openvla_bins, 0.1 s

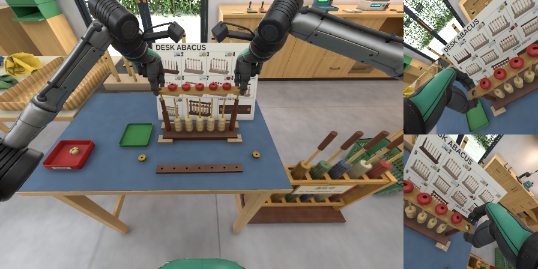R 122 -147 486, 0 68 73, 0 -73 68, 23, tips 14 28 124, 23 66 125, 6 66 125, -10 43 56, -22 42 51. L -136 -144 485, 0 69 73, 0 73 -69, 23, tips 15 -27 124, 24 -65 126, 6 -65 125, -10 -43 56, -22 -42 51. Base. Camera 473, 0 -67 -74

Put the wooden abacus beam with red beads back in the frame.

128 128 129 128 128 128 23 128 128 128 128 128 128 128 128 128 128 128 128 128 128 128 128 128 129 128 128 128 22 128 128 128 128 128 128 128 128 128 128 128 128 128 128 128 128 128 128
